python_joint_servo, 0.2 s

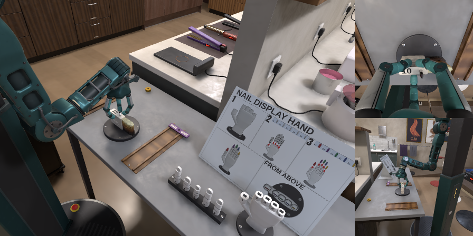R joints -61 1 108 32 -85 128, 190 325 77, 0 0 -100, 47 -88 0, 26, tips 0 -14 153, 12 7 152, -32 19 153. Torso joints 782. Base. Camera 495 -368 701, -8 75 -66, 98 17 8
arm.servo_j([-1.073, 0.017, 1.887, 0.565, -1.488, 2.233])
arm.gripper.move(0.026)
arm.move_thumb(0.000, -0.014, 0.153)
arm.move_index(0.012, 0.007, 0.152)
arm.move_middle(-0.032, 0.019, 0.153)
torso.move(0.782)
base.move(0.000, 0.000, 0.000)

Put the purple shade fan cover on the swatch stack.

arm.servo_j([-1.068, 0.026, 1.923, 0.566, -1.528, 2.253])
arm.gripper.move(0.027)
arm.move_index(0.011, 0.006, 0.152)
